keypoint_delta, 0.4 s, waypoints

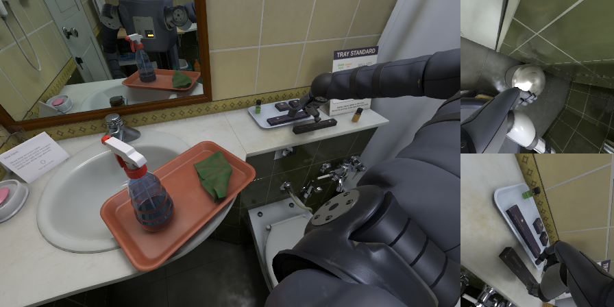R 309 408 638, 51 85 15, -32 2 95, 23, tips 15 21 124, 15 73 126, 6 43 74, -10 40 65, -21 39 59. L -321 802 -100, 3 20 98, 48 -86 16, 96, tips 15 12 123, 21 -106 124, 4 -106 125, -13 -107 122, -28 -104 102. Base. Head -44 43. Camera 1285, 0 68 73, 100 0 0

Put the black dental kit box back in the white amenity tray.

R503507501502499495500499504t500500500i500500500m500500501r500500501l500500500 L500500500 B500500500 E501500
